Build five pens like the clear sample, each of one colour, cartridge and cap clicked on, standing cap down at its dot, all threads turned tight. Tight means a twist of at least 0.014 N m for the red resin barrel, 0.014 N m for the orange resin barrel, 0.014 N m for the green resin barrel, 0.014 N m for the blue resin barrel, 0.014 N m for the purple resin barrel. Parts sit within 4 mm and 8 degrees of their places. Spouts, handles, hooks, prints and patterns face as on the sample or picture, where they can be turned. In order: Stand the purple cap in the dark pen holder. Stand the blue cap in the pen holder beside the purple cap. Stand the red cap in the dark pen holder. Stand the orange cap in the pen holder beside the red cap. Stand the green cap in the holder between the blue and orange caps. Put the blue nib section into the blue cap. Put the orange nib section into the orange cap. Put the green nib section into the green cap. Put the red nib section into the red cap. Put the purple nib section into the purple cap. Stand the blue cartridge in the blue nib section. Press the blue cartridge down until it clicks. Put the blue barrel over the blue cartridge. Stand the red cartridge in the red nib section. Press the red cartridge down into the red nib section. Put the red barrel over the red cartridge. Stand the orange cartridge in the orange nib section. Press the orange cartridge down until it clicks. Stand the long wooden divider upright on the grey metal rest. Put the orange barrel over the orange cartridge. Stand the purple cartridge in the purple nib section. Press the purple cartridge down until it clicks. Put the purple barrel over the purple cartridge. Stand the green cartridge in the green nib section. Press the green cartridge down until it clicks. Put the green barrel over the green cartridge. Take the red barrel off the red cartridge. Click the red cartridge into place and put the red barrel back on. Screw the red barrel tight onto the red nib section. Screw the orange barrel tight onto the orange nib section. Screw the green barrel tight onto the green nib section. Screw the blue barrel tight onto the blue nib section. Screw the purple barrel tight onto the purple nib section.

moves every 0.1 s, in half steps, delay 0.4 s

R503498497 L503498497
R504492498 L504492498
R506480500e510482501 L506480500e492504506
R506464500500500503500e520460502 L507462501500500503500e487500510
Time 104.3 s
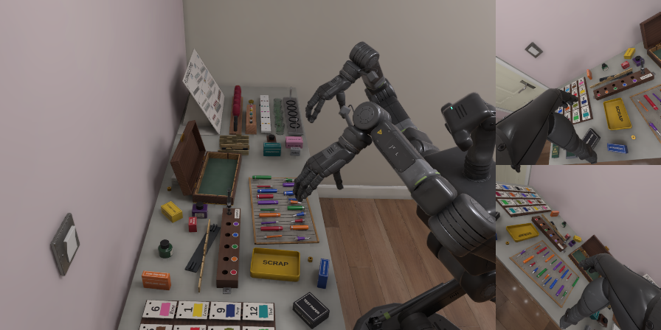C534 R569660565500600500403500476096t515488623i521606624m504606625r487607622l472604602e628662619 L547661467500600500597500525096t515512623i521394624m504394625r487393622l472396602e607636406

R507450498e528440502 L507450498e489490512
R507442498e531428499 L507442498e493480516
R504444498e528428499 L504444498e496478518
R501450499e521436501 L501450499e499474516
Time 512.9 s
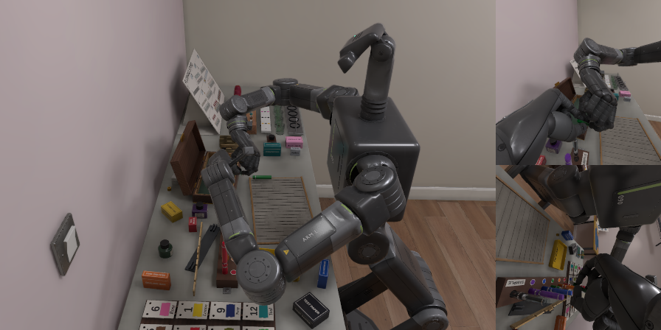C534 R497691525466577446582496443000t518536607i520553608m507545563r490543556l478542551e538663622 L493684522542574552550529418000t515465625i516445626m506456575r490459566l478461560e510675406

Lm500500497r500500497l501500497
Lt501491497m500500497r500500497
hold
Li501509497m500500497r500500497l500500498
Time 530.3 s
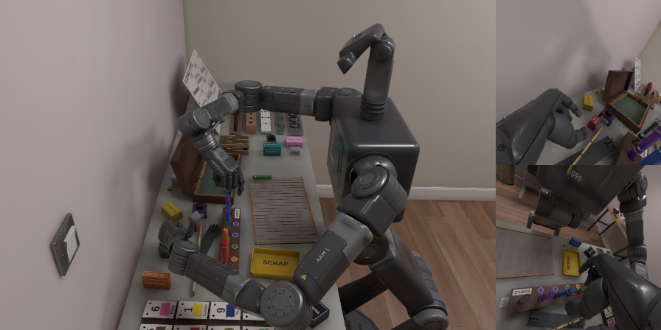C534 R489689512501600501580500440035t515514624i515585625m506544574r490540566l478538559e506650589 L456717490531555577589510456011t516472624i515435625m507457574r490460566l479461559e524686396

R538520605503536497500t500509500i500488500e601500597
R538526605500536497500t500502499i500496499m500500499e606498585
R537530602500534497500t500499500i500498500m499500500
R536532601501534499500t500499500
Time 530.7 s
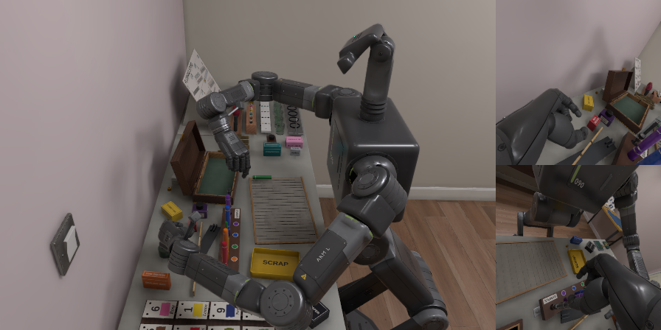C534 R497690533503600501562499422017t515525624i515570626m506544574r490540566l478538559e522651611 L456717491531555577589510456011t516472624i515435625m507457574r490460566l479461559e524686395

R535540600503534497500t501504499i501495499m500500499r500500499l501501500
R536546598503534497500t500501500i500498500m501500500r500500501
R534548594503532497500t500501500r500500501
R534554591501530499500t500504499i500497499m500500499r500500499l500500499
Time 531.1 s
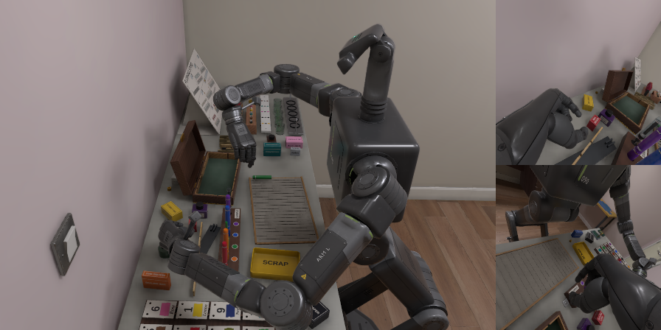C534 R504696554504600500542498409012t515527624i515565625m506544574r490540566l478538559e544651627 L456717491531556577589510456011t516472624i515435625m507457574r490460566l479461559e523686395

R532562588501530499500t500500501i500501500m499500501r500500499l500500501
R530570579501528499500t500503499i500496499m499500500l500500499
R525580569501524499500t500499501i500501501m500500501r500500501l500500501
R518578551503518500500t500502500i500499500
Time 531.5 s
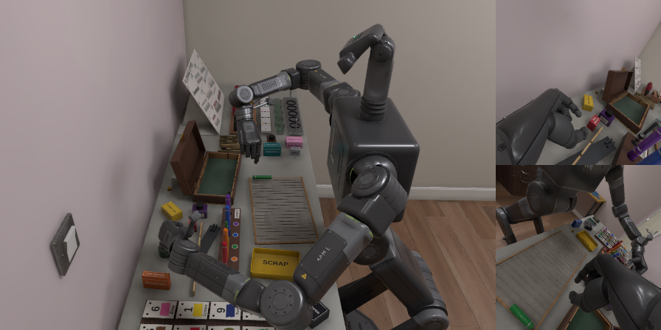C534 R511706573506600500520499402008t515530624i515562625m507544574r490540566l479539559e565649634 L456717491531555577589510456011t516472624i515435625m507457574r490460566l479461559e523686395

R511570532503512500500t501506499i501496499m500500498r500500498l500500498
R505546513t500500501i500501500m500500501r499500500l500499500
R503522503t500499501m500500501r500500501l500500501
Rt499497501m500500501r500500501l500500501
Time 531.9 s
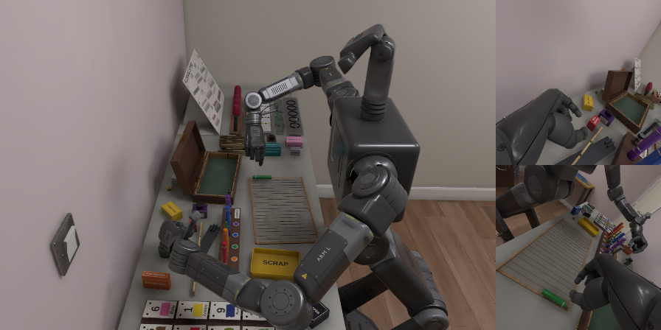C534 R516722587507600499503499400006t515531624i516561625m506543574r490540566l479539560e575647635 L456717491531556577589510456011t516472624i515435625m507457574r490460566l479461559e523686395

hold
hold
hold
hold
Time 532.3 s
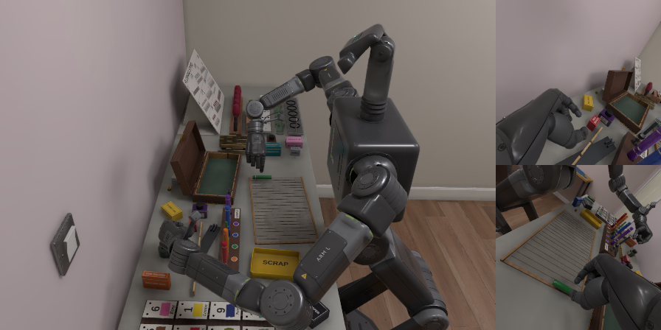C534 R516728589507600500501500400006t515532625i516561625m506544575r490540566l478539560e575648635 L456717491531556577589510456011t516472624i515435625m507457574r490460566l479461559e523686395

R498498496
R497496494
hold
R500498497
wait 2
R506516500
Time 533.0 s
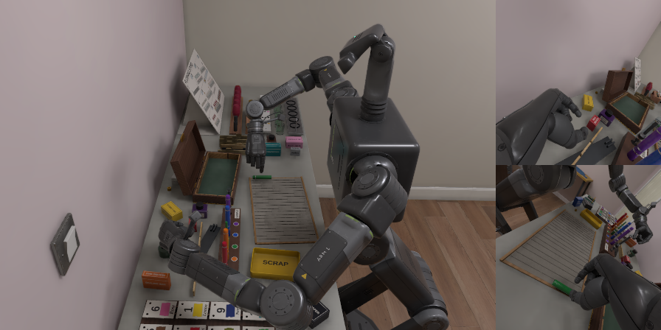C534 R516728589507600500501500400006t515532625i516561625m506544574r490540566l478539559e575648635 L456717491531556577589510456011t516472624i515435625m507457574r490460566l479461559e523686395

R508532500
R508540500
R504534498
R501526499500502500500
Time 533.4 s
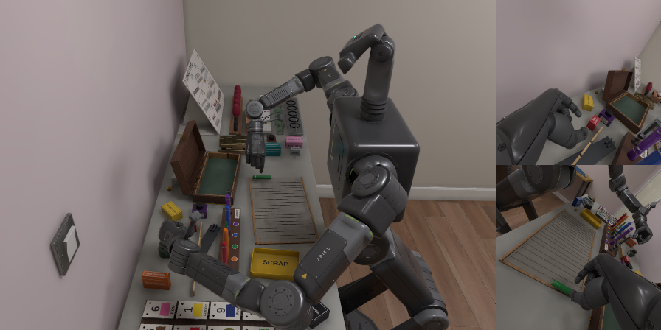C534 R516728589507600500501500400006t515532625i516561625m506544574r490540566l478539559e575648635 L456717491531556577589510456011t516472624i515435625m507457574r490460566l479461559e523686395

R500518497
R500508497
hold
hold
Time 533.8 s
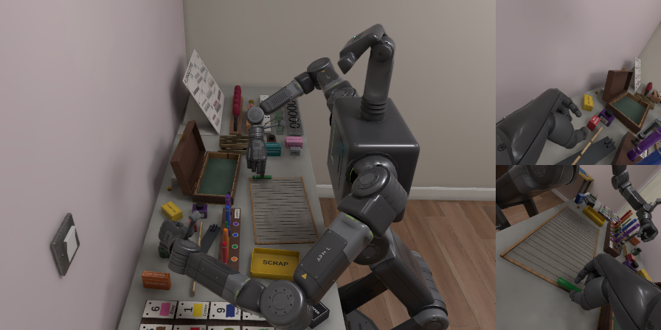C534 R517735589507600500501500400006t515532625i516561625m506544574r490540566l478539559e573650635 L456717491531556577589510456011t516472624i515435625m507457574r490460566l479461559e523686395

Rt500504500i500499501
Rt500507500i500497501
Ri500496500
Rt500504499i500496499
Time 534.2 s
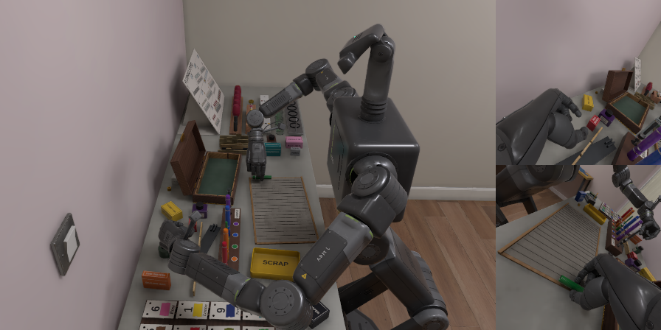C534 R517737589507600500500500400006t515532625i516561625m506544574r490540566l478539559e572651635 L456717491531556577589510456011t516472624i515435625m507457574r490460566l479461559e523686395

Rt501510496i501490496m500500498r500500498l501500499
Rt502516494i503484494m500500497r500500497l501500497
Rt502518493i503483493m500500497
Ri503483494m500500497r500500497
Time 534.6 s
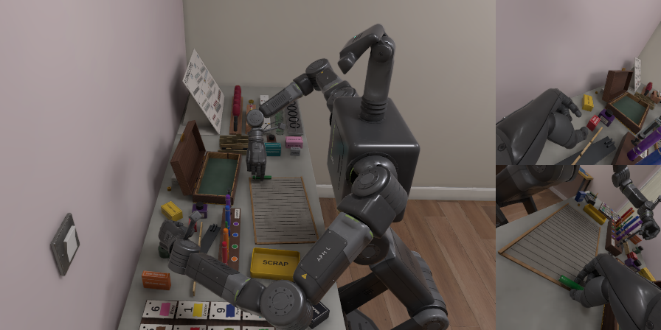C534 R517737589507600500500500400003t515535625i516561626m506543574r490540566l478539559e572651635 L456717491531556577589510456011t516472624i515435625m507457574r490460566l479461559e523686395

Rm500500497r500500497l501501498
Rm500500497l501501498
Rm500500497r500500497l500501498
R501498499
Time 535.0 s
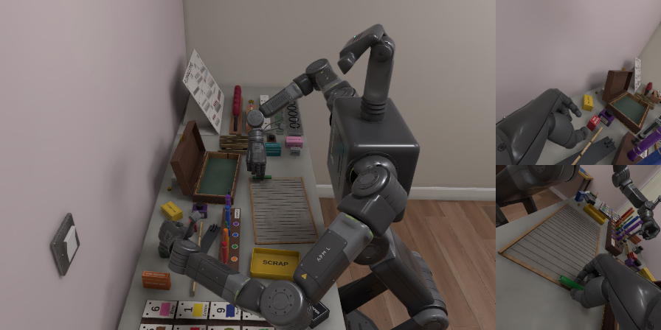C534 R517737589507600500500500400001t515536624i516560625m506544571r490540563l479539557e572651635 L456717491531556577589510456011t516472624i515435625m507457574r490460566l479461559e523686395

Rm500500497r500501497l500500498
hold
R501500499m500500497r500501498l500501498
hold
hold
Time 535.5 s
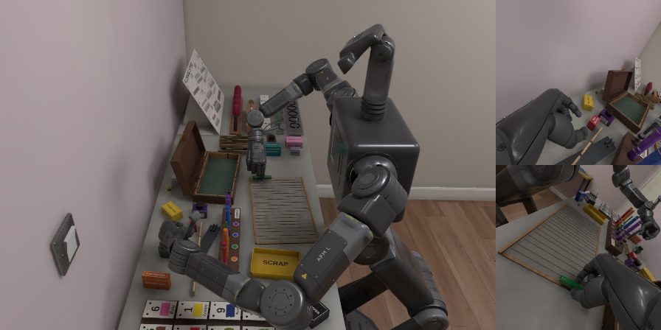C534 R517737589507600500500500400001t515536624i516560626m506544567r490540559l479540554e572651635 L456717491531556577589510456011t516472624i515435625m507457574r490460566l479461559e523686395

R503480494497496503500m500501498r499501499l500501499 L509484503497504503500
R501460484496494507500 L519466512496508507500
R496440466490486519500 L539444529492516514500
R493432444486480529500i503482493r500502499 L560434544486524520500
R491432425481472540500 L576430556484530526500e474446495
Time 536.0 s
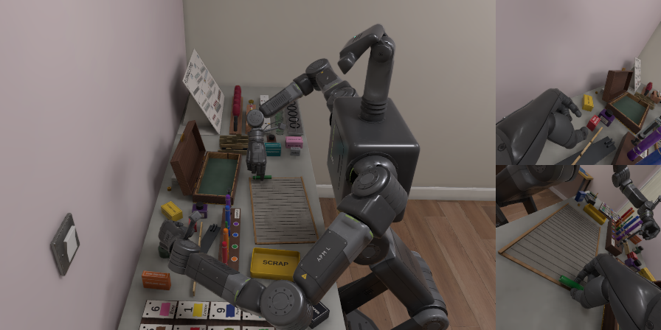C534 R517737589507600499501499400001t515536624i516560626m507544564r490541557l478541552e573650635 L456716491532556576589510455011t516472624i515435625m507457574r490460566l479461559e523686395

R491438414478466546500 L585432562482532527500e470444502
R488446408477464550500 L588436565481534529500e465450513
R488454408477464550500 L589442566481536529500e459456525
R487460410476464549500 L589448569481536529500e455454535
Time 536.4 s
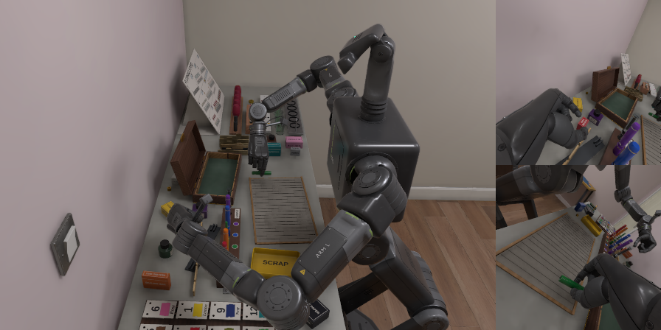C534 R515725579490599491514492401002t515536624i517560626m507545563r490543556l478542551e577647635 L466705499534566567580517442011t516472624i515435625m507457574r490460566l479461559e520678393

R487462410476464549500 L592454572482536530500e453454546
R487468410476464549500 L588468567484532526500e454462553
R485470411477464550500 L579482562486528523500
R484472410477464550500e453528494 L560500547490520516500
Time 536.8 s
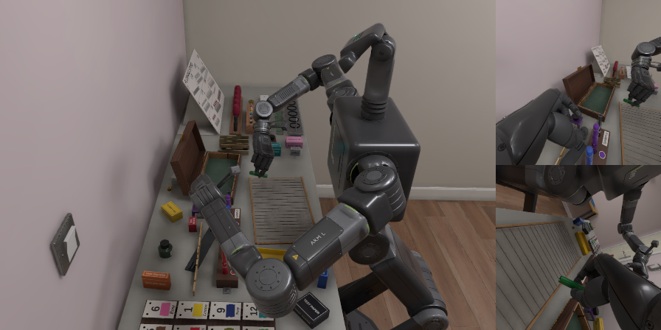C534 R512715560462588470542487410002t515536624i517560625m507545563r490543556l478542551e576647635 L484694511533581549560522423011t516472624i515435625m507457574r490460566l479461559e512668397

R484474415478468546500e445524488 L537512530495512509500
R487482432482474536500t504517494e455524490 L516512512497504503500
R490486449488480527500e464520491
R495492473493490516500
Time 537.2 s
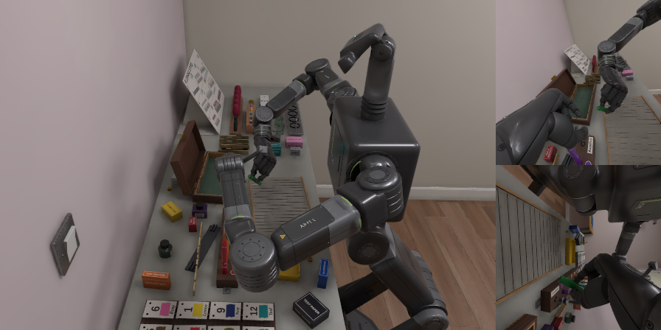C534 R508708542447565446566492426002t514536624i517560625m507545563r490543556l478542551e568652634 L499691524527590534540522411011t516472624i515435625m507457574r490460566l479461559e504663408

hold
hold
hold
hold
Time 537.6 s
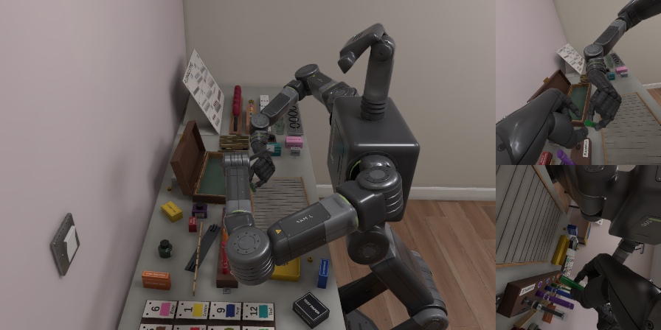C534 R506705531444549433577500436002t516536624i517560625m507545563r490543556l478542551e561655632 L501693525527591532538521410011t516472624i515435625m507457574r490460566l479461559e504663410

hold
L501498496
L500500494
L500500494
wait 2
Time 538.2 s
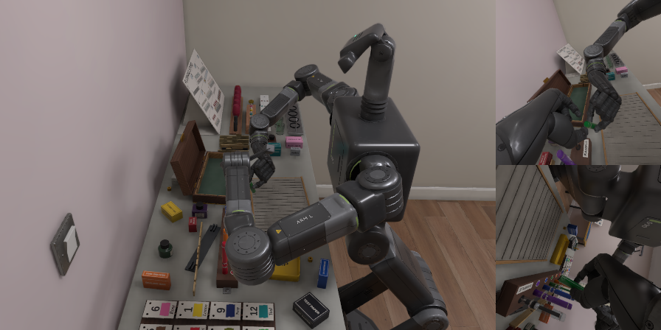C534 R506705531444548433577500436002t516536624i517560625m507545563r490543556l478542551e561655632 L501692525527591532538521410011t516472624i515435625m507457574r490460566l479461559e504663410

hold
L507510504501500501500
L513522507503498503500
L514526508
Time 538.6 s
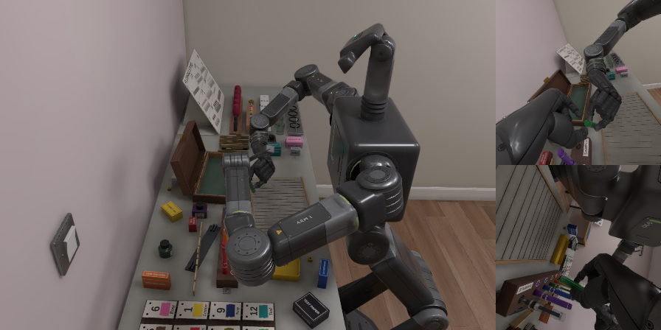C534 R506705531444548433577500436002t516536624i517560625m507545563r490543556l478542551e561655632 L501693525527591532538521410011t516472624i515435625m507457574r490460566l479461559e504663409

L510518507
L504510504
hold
hold
hold
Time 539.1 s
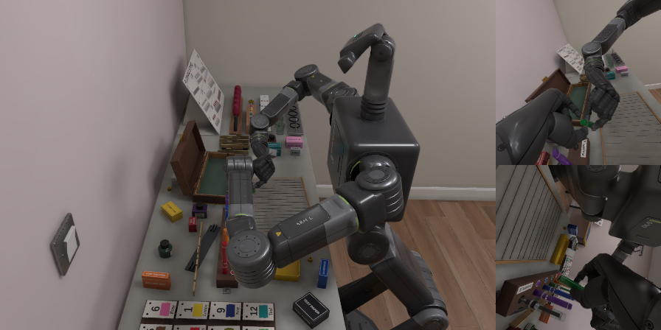C534 R506705531444548433577500436002t516536624i517560625m507545563r490543556l478542551e561655632 L503697526526591534539522410011t516472624i515435625m507457574r490460566l479461559e504666410

Lt499497500i500504500
hold
hold
Lt500497500i500504500
Li500504500
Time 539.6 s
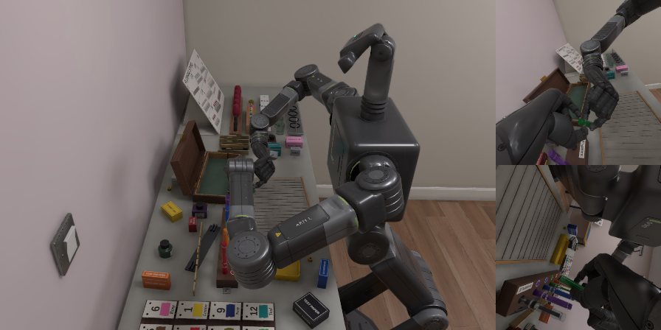C534 R506705531444548433577500436002t516536624i517560625m507545563r490543556l478542551e561655632 L503698527526591534539522410011t515472624i515435625m507457574r490460566l479461559e504667411

Lt500497500i500504500
Lt500497500i501505500
Lt500499500i500502499
Lt501495499i501506498m500500499r500500498l500500499
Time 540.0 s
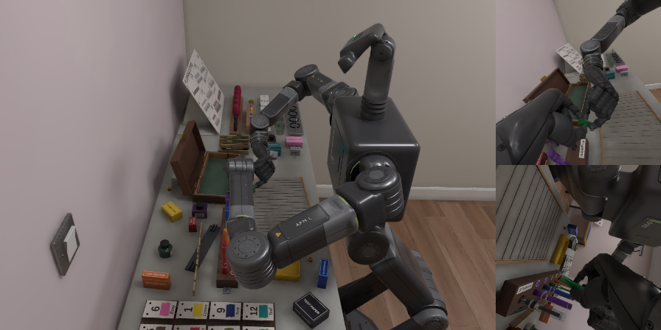C534 R506705531444548433577500436002t516536624i517560625m507545563r490543556l478542551e561655632 L503698527526591534539522410005t515468624i516440625m507457574r490460566l479461559e504667411

Lt501493498i501508497m500500497r500500497l501500497
hold
Lt501492498i501508498m500500497r500500497
Lm500500497r500500497l501500498
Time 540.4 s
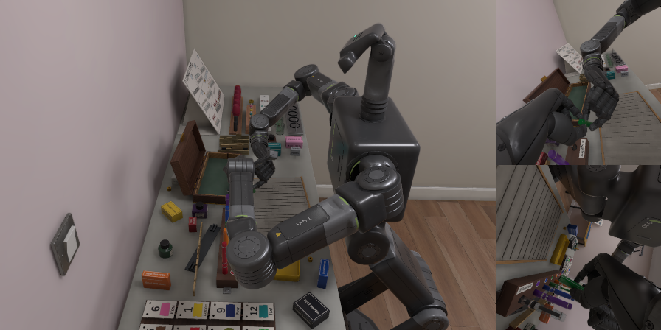C534 R506705531444548433577500436002t516536624i517560625m507545563r490543556l478542551e561655632 L503698527526591534539522410003t515468624i516442625m507457574r490460566l479461559e504667411

Lm500500497l500500498
Lm500500497r500500497l500500498
Rt501513496i501487495 Lm500500497r500500497l500500498
Rt500504499i500495499
Rt500499500i500501500 Lm500500497r500499497l500499498
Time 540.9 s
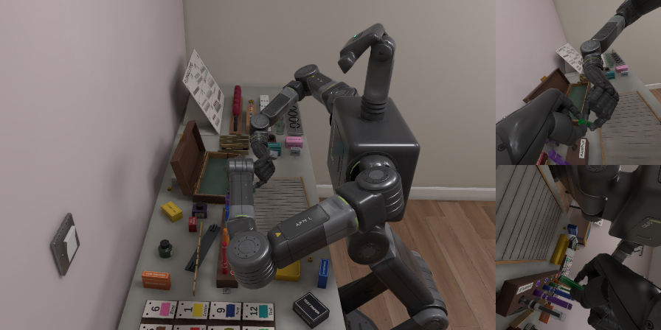C534 R506705531444548433577500436002t516536624i517560625m507545563r490543556l478542551e561655632 L503697527526591534539522410002t515467624i516443626m507457568r490460561l479461555e504667411

Rt500499500
Rt500498500i500502500
Rt500498500i500502500 Lm500499498r499499499l500499499
Rt500495500i500504500m500500502r500499501l500499501
Ri499504500r500499502l500500503
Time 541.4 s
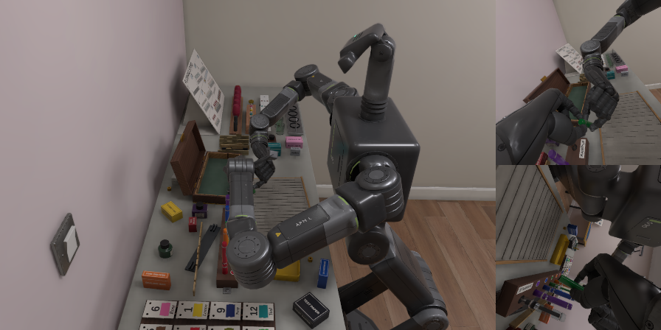C534 R506705531444548433577500436004t516534625i516561626m507545563r490543556l478542551e561655632 L503697527526591534539522410002t515467624i516443626m507456565r491460558l479460552e504667411

Rm500498507r500498506l500499504 Lr500498499l500499499
Ri499500500m500498508r500499504l501498506
Rm500498505r500498506
R504496501m500499503r500499505l500499502
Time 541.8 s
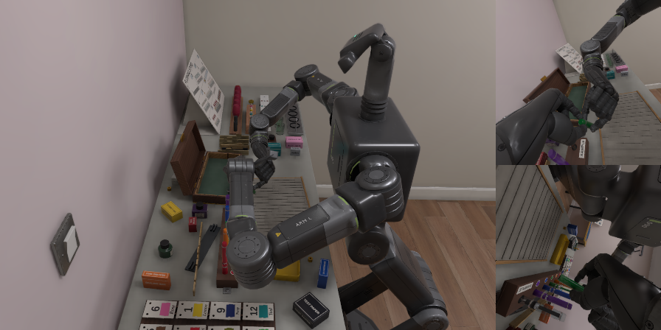C534 R506705531444548433577500436009t516531625i516564626m507545564r490543556l478542552e561655632 L503698527526591534539522410003t515467624i516443626m507455563r490459557l478459551e504667411

R509492505m500500502l500500502
R517484517
R523480525m500501502r500500501
R519484518
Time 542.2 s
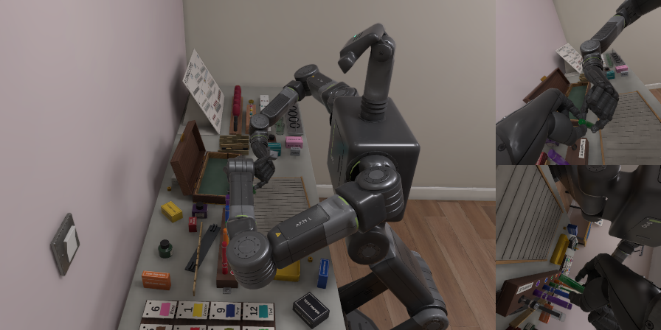C534 R506705531444548433577500436011t516529625i515566626m507543571r490540563l478540558e561655633 L503698527526591534539522410003t515467624i516443626m507455563r490457556l478458551e504667411

Rm500501502l501499501
hold
hold
hold
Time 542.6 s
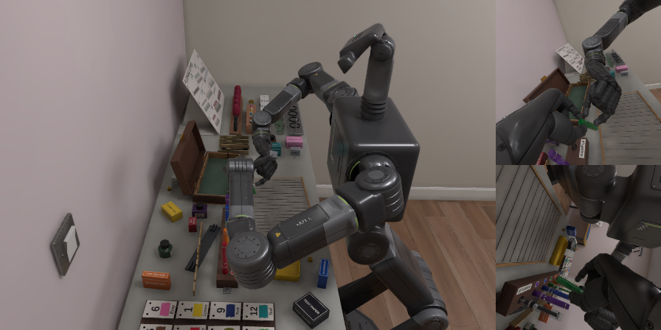C534 R509702535444548433577500436011t516529625i515566626m507543573r490540566l478540559e567652634 L503698527526591534539522410003t515467624i516443626m507455563r490457556l478458550e504667411

hold
R510490504501500490500 L501482496
R520484508502500477500 L498460490500502503500
R530484506506504459500 L491430478497508506500
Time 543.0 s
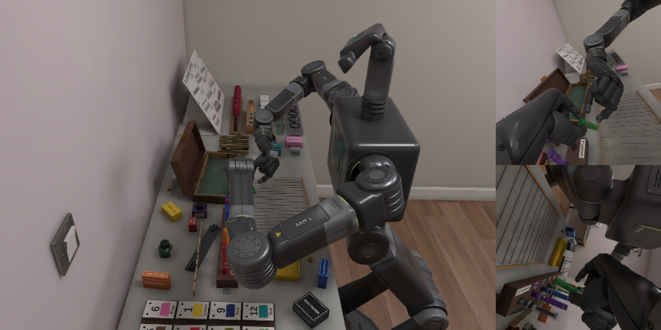C534 R510701535444548433577500436011t516529625i515565626m507544574r490540566l479539560e567652634 L503698527526591534539522410003t515467624i516443626m507455563r490457556l478458550e504667411

R535494501509506445500 L484412465495516509500
R537500496513508435500 L475404445490524516500
R535506495516510432500 L470412430488532519500
R534512494520514430500 L466428414485540524500
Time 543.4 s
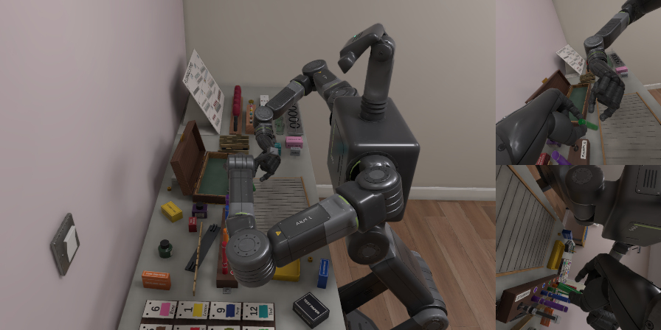C534 R513700537451557434576490435011t516529625i515565626m507544574r490540566l479539560e568651634 L502691525525591533536522410003t515467624i516443626m507455563r490457556l478458550e504663409

R532514492521516429500 L463448403482548527500
R531516491523518433500 L461482396482550530500
R531516491524518434500e469504492 L463516400482550527500e516494471
R532520489528522436500 L470552419485540522500
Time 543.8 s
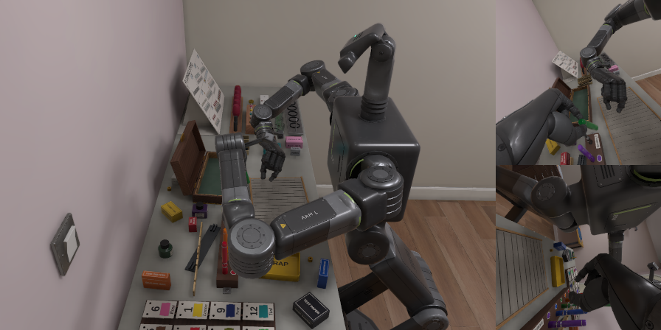C534 R521702537478580444560466428011t516529625i515565626m507544574r490540566l479539560e565652634 L497674512518596521515518403003t515467624i516443626m507455563r490457556l478458550e504652404

R531520488530524437500 L479574441489530517500
R531522488531526439500 L489578468493516510500
R529522489530528440500 L494558483
R530524492531530441500 L498530496499502501500
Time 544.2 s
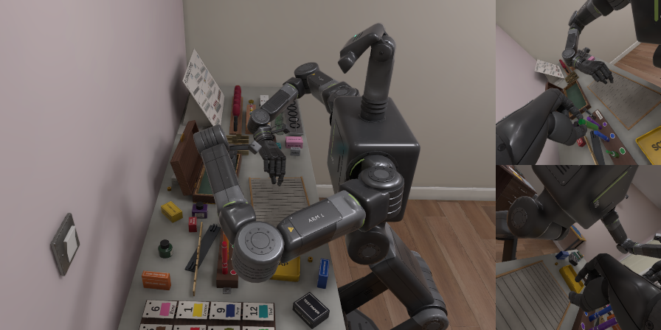C534 R529706536511590459532457415011t516529625i515565626m507544574r490540566l479539560e559653632 L489675493504600506481507402003t515467624i516443626m507455563r490457556l478458550e507650399

R530524492530530446500 L501512499
R524520492525526457500
R517512494518518470500e489496497
R510506496511510483500
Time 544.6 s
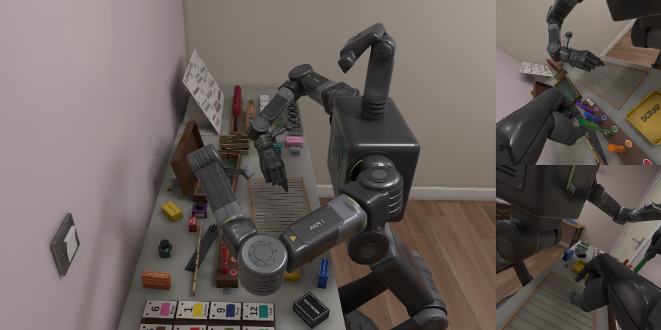C534 R535711535542587473500470405011t516529625i515565626m507544574r490540566l479539560e555655631 L487688489500600503474503404003t515467624i516443626m507455563r490457556l478458550e510656397

hold
hold
hold
hold
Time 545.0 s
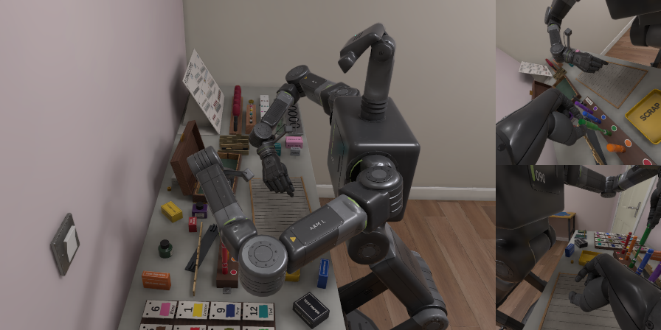C534 R540714534558578477482485403011t516529625i515565626m507544574r490540566l479539560e552655630 L487688489500600503473503404003t515467624i516443626m507455563r490457556l478458550e509656397

hold
L503498500
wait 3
L500504500497500503500
L499510501496500504500
L500516500
L501518499
L501526499
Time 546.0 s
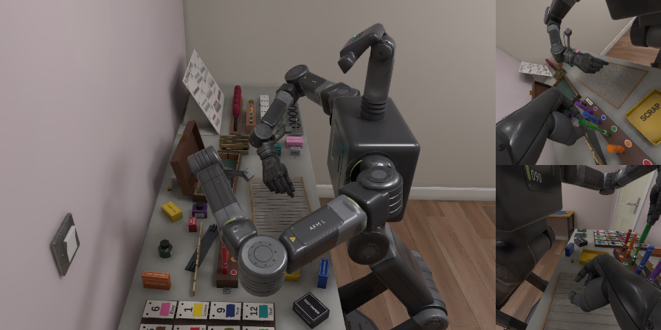C534 R540714534558578477481486403011t516529625i515565626m507544574r490540566l479539560e552655630 L487688489500600503473503404003t515467624i516443626m507455563r490457556l478458550e509656397

L501532499
L501538499e504514498
L501538499e506512497
L500536497
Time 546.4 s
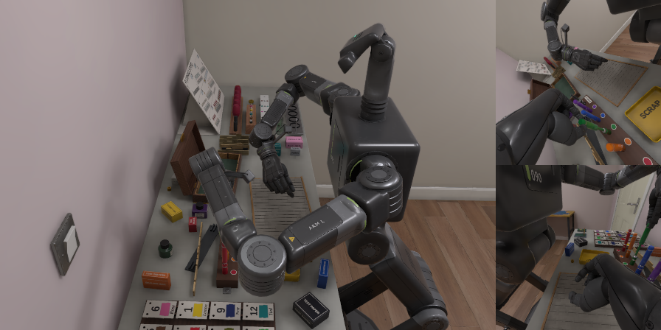C534 R540714534558578477481486403011t516529625i515565626m507544574r490540566l479539560e552655630 L487691489498600501473501404003t515467624i516443626m507455563r490457556l478458550e509658397

L500532497
L503524497
L503516497
L501506499
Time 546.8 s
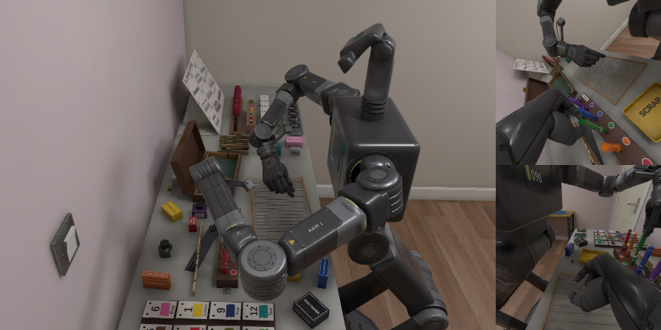C534 R540714534558578477481486403011t516529625i515565626m507544574r490540566l479539560e552655630 L487699489499600501473501404003t515467624i516443626m507455563r490457556l478458550e510660397

hold
hold
hold
Lt500496499i500504499
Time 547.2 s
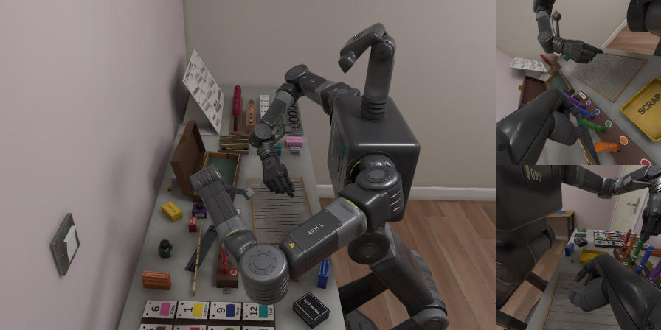C534 R540714534558578477481486403011t516529625i515565626m507544574r490540566l479539560e552655630 L487704489498600501473501404003t515467624i516443626m507455563r490457556l478458550e511662397

Lt500499500i500501500
Lt500501500i500499500
Lt500502500i500499500
Lt500502500i500498500
Lt500503500i499497500
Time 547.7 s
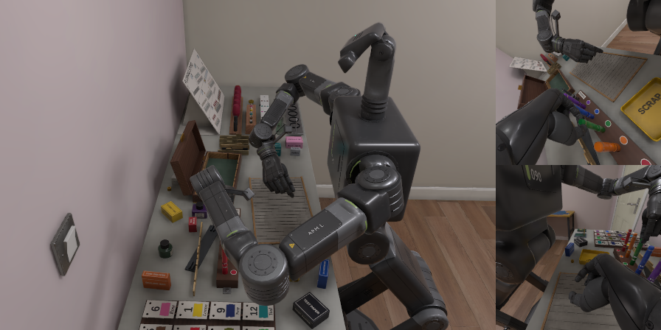C534 R540714534558578477481486403011t516529625i515565626m507544574r490540566l479539560e552655630 L487704489498600501473501404003t515467624i516442626m507455563r490457556l478458550e511662397

Lt500504500i499494500m500500503r500501504l500501503
Lt500502500m500500505
Lm500503506r500502507l501502506
Lm499501506r500500504l500501503
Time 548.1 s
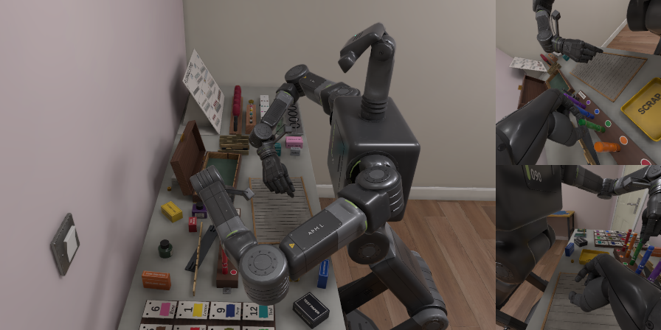C534 R540714534558578477481486403011t516529625i515565626m507544574r490540566l479539560e552655630 L487704489498600501473501404006t515469624i516440626m507455563r490457556l478458550e511662397

Lm499499504r500499503l501502504
Lm499499504r500500502l501501503
L501494499
L501490499m500500502l500500502
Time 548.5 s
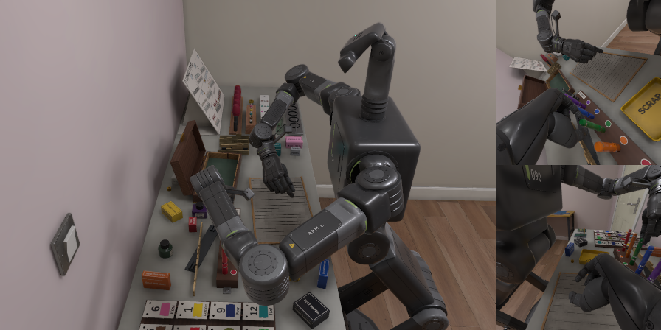C534 R540714534558578477481486403011t516529625i515565626m507544574r490540566l479539560e552655630 L487704489498600501473501404011t515472624i515435626m507457568r490459561l478460555e511662397

L501478499m500500502r500501501
L501462499r500501501
L501460499r500501501
Lr500500501
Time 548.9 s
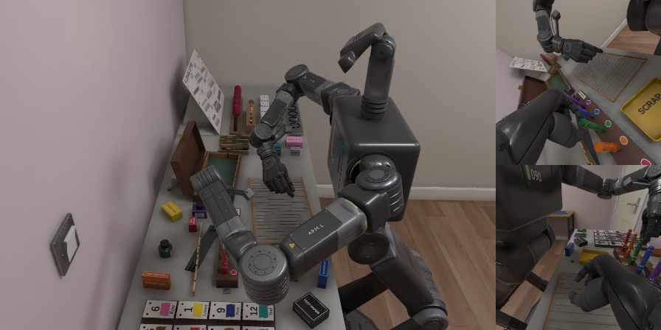C534 R540714534558578477481486403011t516529625i515565626m507544574r490540566l479539560e552655630 L487703489498600501473501404011t515472624i515435626m506457573r490459564l479461558e511662397

Lr500500501
L501498499
hold
hold
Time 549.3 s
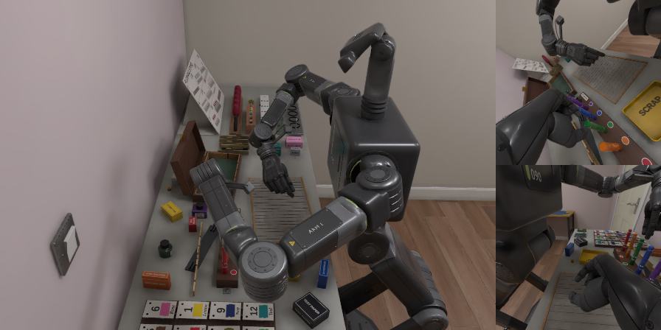C534 R540714534558578477481486403011t516529625i515565626m507544574r490540566l479539560e552655630 L487697489498600501473501404011t515472624i515435626m506457574r490460565l478461559e510660397

Re509512503
Re514522503
Re518532501
Re518530501
Re517530500
Re517528500
